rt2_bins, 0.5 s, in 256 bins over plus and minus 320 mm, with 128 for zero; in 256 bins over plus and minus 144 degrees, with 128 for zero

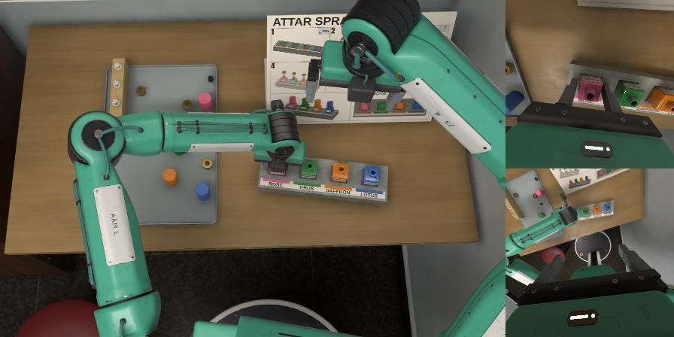R 490 -46 561, 0 1 -100, 0 -100 -1, 110. L 547 48 48, 0 -1 -100, -1 -100 1, 48. Base. Camera 101 60 1344, 32 3 -95, 11 -99 0

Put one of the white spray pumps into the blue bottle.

0 128 128 128 128 128 128 0 128 128 139 128 128 128 144 128 128 128
